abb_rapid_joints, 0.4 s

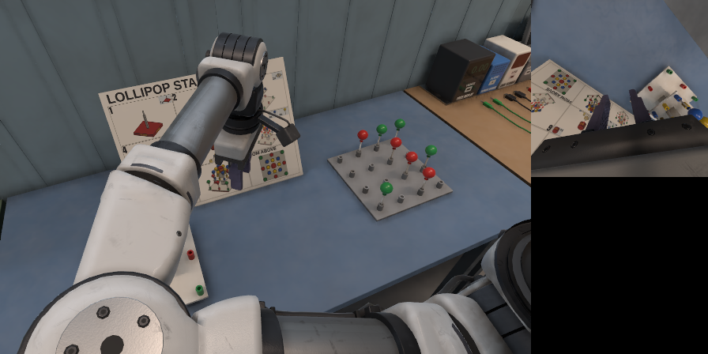R joints -66 107 79 117 74 90 91, 668 40 203, 6 3 -100, -60 80 -1, 35. Torso joints 613. Base. Camera 299 259 636, 56 -42 -72, -61 -79 -2
MoveAbsJ [-66.2,107.3,79.4,116.9,73.7,90.3,90.8], vmax, fine, tool0;
g_MoveTo 34.5;
Set_torso [612.8];
Set_base [0.0,0.0,0.0];

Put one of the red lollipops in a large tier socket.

MoveAbsJ [-47.7,109.1,83.3,116.6,77.6,89.7,65.3], vmax, fine, tool0;
g_MoveTo 42.5;
Set_base [-0.1,0.0,0.0];
